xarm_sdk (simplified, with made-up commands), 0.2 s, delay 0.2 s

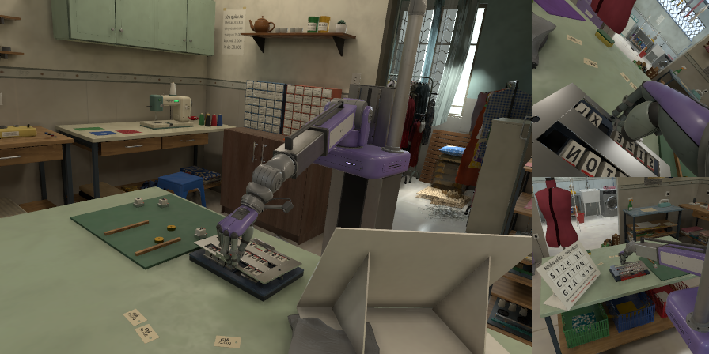R 810 227 61, 11 1 -99, 98 17 11, 0, tips 15 41 121, 24 56 121, 6 54 123, -8 29 64, -17 31 56. Base. Camera 1357 857 518, -68 -68 -27, -72 69 8
arm.set_servo_cartesian([809.9, 227.5, 61.1, 173.5, 0.3, 99.6])
arm.set_gripper_position(0)
arm.move_thumb(15.3, 40.8, 121.0)
arm.move_index(24.0, 56.3, 121.4)
arm.move_middle(6.2, 54.2, 122.6)
arm.move_ring(-8.0, 29.0, 64.2)
arm.move_little(-16.9, 31.1, 56.0)
base.move(0.0, 0.0, 0.0)

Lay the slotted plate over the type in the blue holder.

arm.set_servo_cartesian([808.6, 227.6, 60.7, 173.2, 0.4, 100.3])
arm.move_thumb(15.3, 65.2, 108.7)
arm.move_index(21.7, 45.7, 117.5)
arm.move_middle(4.5, 35.7, 111.4)
arm.move_ring(-8.3, 28.7, 63.4)
arm.move_little(-16.1, 30.6, 57.5)
